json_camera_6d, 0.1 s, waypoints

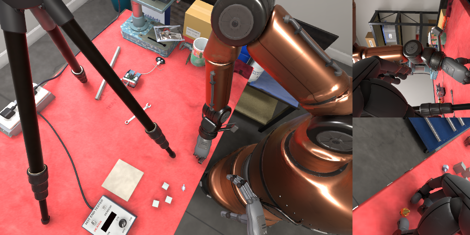R 101 138 718, -2 33 95, -33 89 -31, 15, tips 14 20 91, 14 59 92, 6 37 62, -9 34 55. L 140 207 477, -59 -16 79, -27 96 0, 81, tips 13 10 103, 18 -89 104, 3 -89 105, -11 -90 102. Camera 1466, 6 -41 -91
{"right": {"position": [0.101, 0.138, 0.718], "rotation": [0.943, 0.321, -0.089, -0.332, 0.890, -0.314], "gripper": 0.015, "thumb": [0.014, 0.020, 0.091], "index": [0.014, 0.059, 0.092], "middle": [0.006, 0.037, 0.062], "ring": [-0.009, 0.034, 0.055]}, "left": {"position": [0.140, 0.207, 0.477], "rotation": [0.759, 0.212, 0.616, -0.268, 0.963, -0.002], "gripper": 0.081, "thumb": [0.013, 0.010, 0.103], "index": [0.018, -0.089, 0.104], "middle": [0.003, -0.089, 0.105], "ring": [-0.011, -0.090, 0.102]}}

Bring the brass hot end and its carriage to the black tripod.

{"right": {"position": [0.102, 0.134, 0.711], "rotation": [0.943, 0.321, -0.090, -0.332, 0.890, -0.314], "gripper": 0.016, "thumb": [0.014, 0.019, 0.091], "index": [0.014, 0.058, 0.092], "middle": [0.006, 0.037, 0.061], "ring": [-0.009, 0.034, 0.055]}, "left": {"position": [0.139, 0.207, 0.477], "rotation": [0.763, 0.207, 0.613, -0.266, 0.964, 0.007], "gripper": 0.081, "thumb": [0.013, 0.010, 0.103], "index": [0.018, -0.089, 0.104], "middle": [0.003, -0.089, 0.105], "ring": [-0.011, -0.090, 0.102]}}
